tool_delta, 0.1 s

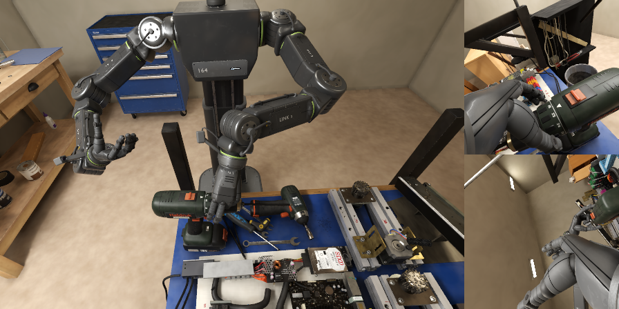R -293 309 405, 36 -91 21, 79 18 -59, 81, tips 13 -11 103, 17 89 104, 3 90 105, -11 90 102, -23 85 87. L -63 468 301, -32 94 12, 1 -13 99, 66, tips 13 0 104, 20 -79 105, 5 -78 105, -8 -33 55, -18 -33 49. Camera 699, -3 71 71, 100 4 0

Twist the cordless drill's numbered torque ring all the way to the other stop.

R500500500t500501500i500500500m500500500l500502499 L501506501541501514501t500500500i500500500r500500500l501500501
